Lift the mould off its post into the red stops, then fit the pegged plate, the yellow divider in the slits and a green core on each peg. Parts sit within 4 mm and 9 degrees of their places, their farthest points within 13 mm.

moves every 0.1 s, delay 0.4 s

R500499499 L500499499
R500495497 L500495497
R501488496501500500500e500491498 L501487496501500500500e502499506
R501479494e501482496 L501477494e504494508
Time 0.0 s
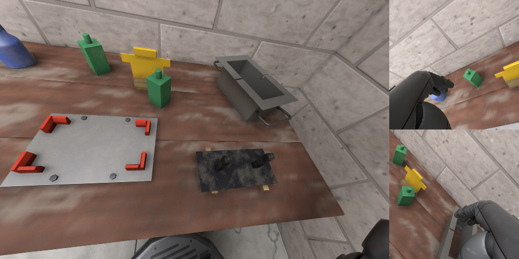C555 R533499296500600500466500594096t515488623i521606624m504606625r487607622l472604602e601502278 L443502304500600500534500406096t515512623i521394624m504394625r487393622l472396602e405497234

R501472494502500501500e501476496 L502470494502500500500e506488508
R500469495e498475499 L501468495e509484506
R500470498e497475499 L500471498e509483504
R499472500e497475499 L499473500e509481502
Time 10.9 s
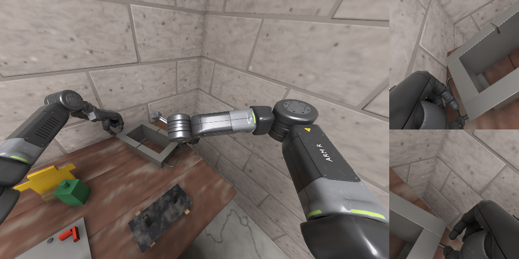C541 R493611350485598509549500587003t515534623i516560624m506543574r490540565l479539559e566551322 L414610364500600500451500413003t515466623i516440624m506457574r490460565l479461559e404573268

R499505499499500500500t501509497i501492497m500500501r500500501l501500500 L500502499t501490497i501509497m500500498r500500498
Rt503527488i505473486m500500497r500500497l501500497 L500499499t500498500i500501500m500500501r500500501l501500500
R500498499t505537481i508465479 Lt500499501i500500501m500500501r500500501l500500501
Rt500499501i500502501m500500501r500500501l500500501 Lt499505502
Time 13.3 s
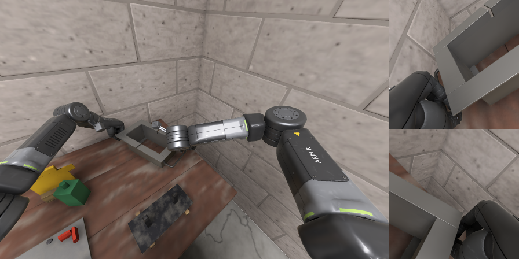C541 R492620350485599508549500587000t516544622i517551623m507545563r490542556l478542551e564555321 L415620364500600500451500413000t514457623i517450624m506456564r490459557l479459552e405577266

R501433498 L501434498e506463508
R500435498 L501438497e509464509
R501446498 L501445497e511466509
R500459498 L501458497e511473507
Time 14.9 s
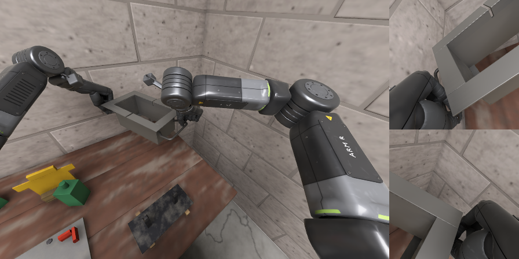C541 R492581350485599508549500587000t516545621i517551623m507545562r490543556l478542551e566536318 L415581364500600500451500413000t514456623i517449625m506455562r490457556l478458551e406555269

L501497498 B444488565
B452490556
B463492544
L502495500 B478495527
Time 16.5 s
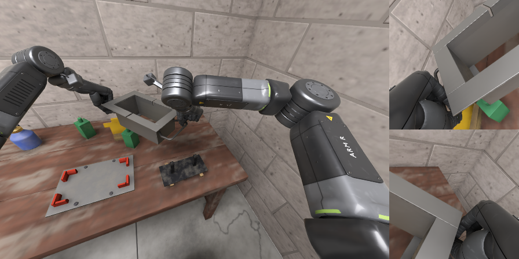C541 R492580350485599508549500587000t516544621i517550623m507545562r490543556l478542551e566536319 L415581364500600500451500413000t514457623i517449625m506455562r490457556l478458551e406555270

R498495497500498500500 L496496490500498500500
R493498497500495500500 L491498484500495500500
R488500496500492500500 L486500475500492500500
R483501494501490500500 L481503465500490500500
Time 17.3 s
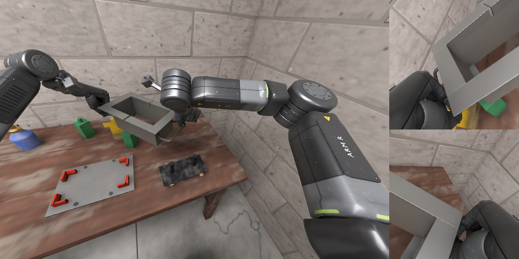C541 R490582350485599507544501590000t516544621i517550623m507545562r490543556l478542551e565537319 L412582359500600500456500410000t514456623i517449625m506455562r490457556l478458551e399560265

R467508494500482500500 L475508445500482500500e470512446
R465510493500482501500 L476510445500483500500e474509444
R464511492500482501500 L478511445500483500500e478506444
R462512492501482501500 L479512446500482500500e482503443
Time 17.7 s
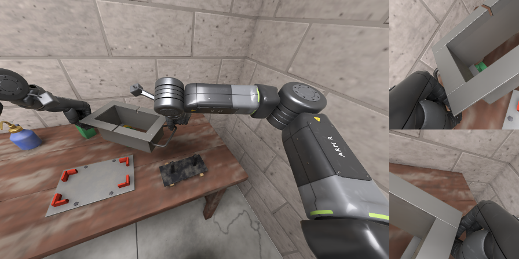C541 R480586348484599504526500596000t516544621i517550623m507545562r490543556l478542551e561539320 L402587342500600500474500403000t514456623i517449625m506455562r490457556l478458551e384569248

R461513492501481501500 L480513445500482500500
R459513491500481501500 L481514447500482500500
R459513491500482501500 L483514448499483500500
R462513491500484501500 L486513454499484500500
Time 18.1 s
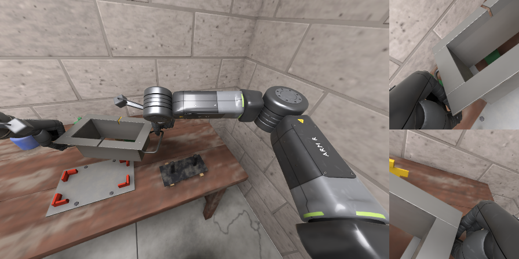C541 R466592346484599500503501600000t516544621i517550623m507545562r490543556l478542551e554543321 L392593321500600501498501400000t514456623i517449625m506455562r490457556l478458551e373573226

R470513493501487501500 L490513463500487500500
R479514495501490501500 L495514474500490500500
R490512497 L498512486
R498509498 L500509494t507465478i507533479
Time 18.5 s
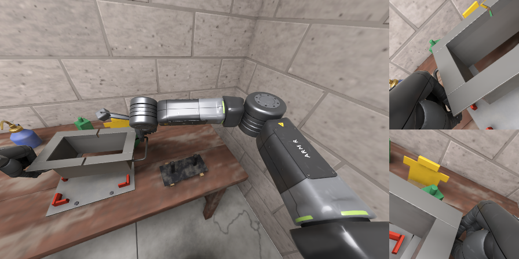C541 R450600343484599496478501597000t516544621i517550623m507545562r490543556l478542551e544547322 L384601301500600501522501402000t514456623i517449625m506455562r490457556l478458551e369572203

R502502498
R502497498 L501497499
hold
hold
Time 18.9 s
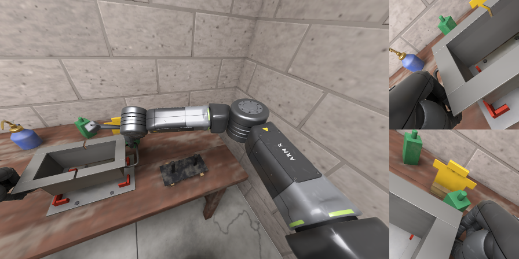C541 R440607342485599494464500593000t516544621i517550623m507545562r490543556l478542551e537552321 L381608290501600501536501407000t514456623i517449625m506455562r490457556l478458551e369569191

hold
hold
R503494499
R504495499 L503494500
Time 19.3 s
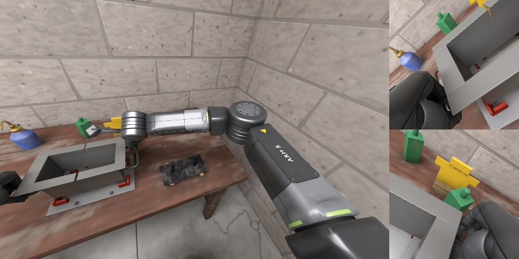C541 R440610341485599494464500593000t516544621i517550623m507545562r490543556l478542551e537553321 L381610290500600501536500407000t514456623i517449625m506455562r490457556l478458551e369569190

hold
L503494500
hold
Rt506528484i507471481
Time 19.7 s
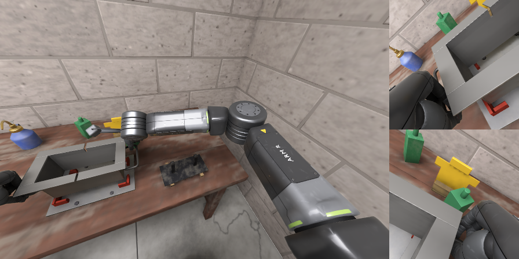C541 R440610341485599494464500593000t516544621i517550623m507545562r490543556l478542551e537553321 L381610290500600500536500407000t514456623i517449625m506455562r490457556l478458551e369569190

hold
R502496499 L502496499
R501500499 L502500499
R501505499 L502504499
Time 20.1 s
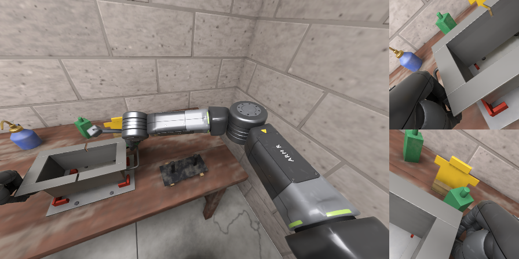C541 R441610341485599494464500593000t516544621i517550623m507545562r490543556l478542551e537554321 L381610290500600500536500407000t514456623i517449625m506455562r490457556l478458551e369569190

R501506499 L501506499
R501506500 L501506500
R502505500 L502506500
R502505500 L502505500
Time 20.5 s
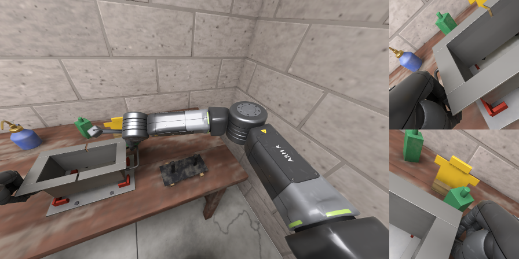C541 R441611341485599494464500593000t516544622i517550623m507545562r490543556l478542551e537554321 L381611290500600500536500407000t514456623i517449625m506455562r490457556l478458551e369569190

R501504500 L501504500t508465478i507532480
R501501500 L501501500
hold
hold
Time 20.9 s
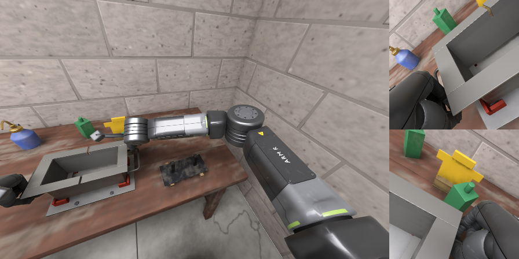C541 R440615342485599494464500593000t516544622i517550623m507545562r490543556l478542551e537557321 L381616290501600500536500407000t514456623i517449625m506455562r490457556l478458551e369570190

Rt505527485i507472482 Lt508467480i507531481
R501498498t502514494i503486493 L501499499t504483492i503516493
Rt500499500i500499500 Lt500501500i500501500
R501497498i500501500 L501498498i500499500
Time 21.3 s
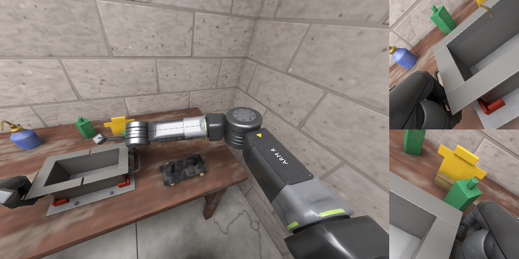C541 R440618342484599494464500593000t516544621i517550623m507545562r490543556l478542551e536558321 L381618291500600501536500407000t514456622i517449625m506455562r490457556l478458551e369571190

Rt501499500i500500499 Lt500501500i500499500
Rt501499500i500500499 Lt500501500i500499499
Rt501498499i500501499 Lt501503500i500498499
Rt500489501i499509501m500500502r500500503l500499501 Lt501510501i499490499m500500502r500501502l500500502
R501497500t500488502i499512501m500499507r500497506l501498505 L501497499t501512501i498486499m500501507r500502506l500501503
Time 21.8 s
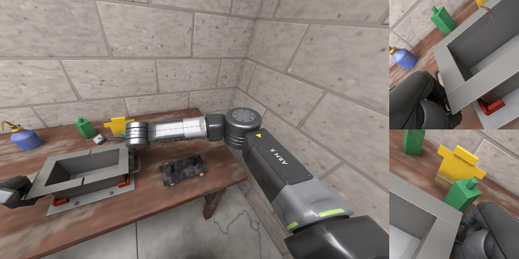C540 R440618342484599495464499593000t515542622i517553624m507545562r490543556l478542551e536559322 L380618291500600501535501407000t514458623i516446626m506455562r490457556l478458551e368572191

R502490500t499489502i499513501m500499505r500498504l500499504 L501490500i499490500m500501505r500502504
R502481500i499505501m500497505r500498506l501498504 L502479500t500506501i499496501m500501507r500502506l501502505
R503465499m500500505r500499505l501499504 L502463500i500500501m500500505r500501505
R505454499t500496501i500500501m500500505l501499504 L504453500t500504500i500498500m500500505r500501505l500500503
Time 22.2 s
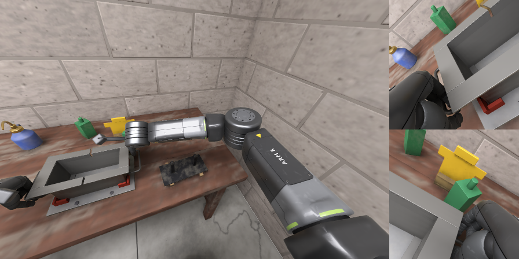C540 R440618342484599494464500593000t516539622i516557624m507545563r490543556l478542551e536559322 L380619291500600501535500407000t514461623i516443625m506455563r490457556l478458551e368572191

R518454498501499499500i500501500 L512453503500504500500i500498500m500500502r500500502l500500502
R533462497501499498500 L523463506500509500500m500500502r500500501e498496517
R549476496501499497500m499500502l500500501 L536475511500514500500e499501524
R557487496501499496500 L545485515500518500500l501500501
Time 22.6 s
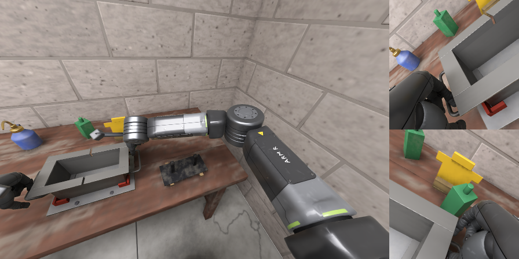C540 R440612342484599494464500593012t515528624i515568625m507542570r490540564l479539556e536555322 L381612291500600501535500406012t515472624i515433625m506457571r490460563l479460557e368570192

R562495495501498495500 L551491517500521500500t501501500
R562497495501498495500 L551493517500522500500
R561499494501498496500 L551493517500521500500
R561501494502499496500e554496488 L552493517500521500500
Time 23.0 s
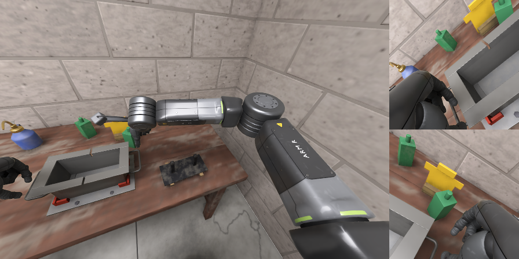C540 R450598342486599496464499593016t515525625i515569625m507543573r490540566l479539559e546547323 L387598294500600501526501404016t514474624i515431625m506457574r490460566l478460559e368569198

R561503495502499496500e552500485 L552493517500521500500l500501500
R561504495502499495500e553503482 L552494517500522500500
R558506496501498495500e551505479 L551497517500521500500
R552507496501498496500 L551498517501521500500
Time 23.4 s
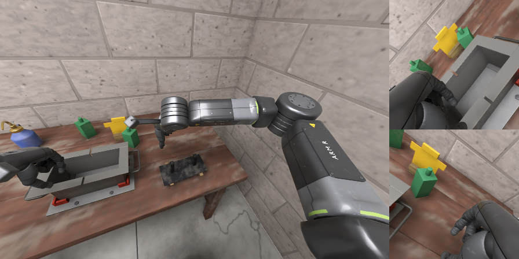C540 R474596340492600497461499592016t515525625i515569625m506543575r490540566l479539560e567545321 L407595300500600500498500400017t515475624i515431625m506457574r490460566l479460559e369573211

R536510497 L551499517501521500500
R520514497 L551502516500522500500
R506510499500500499500 L550503517500521500500
R501504499 L550505517500521500500
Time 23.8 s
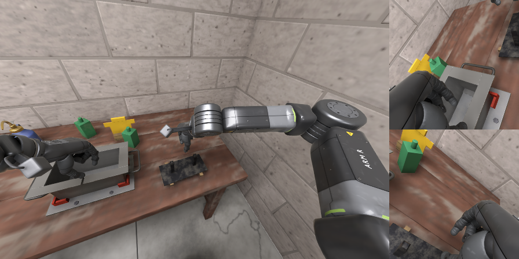C541 R497599338498600500460499592016t515525625i515569625m506543575r490540566l479539560e588546314 L426593307500600500470500405017t515475624i515431625m506457574r490460566l479461559e373576228

L550505517501521500500
L551505516501521500500
R500498499 L551505516501521500500
L550506516500521499500
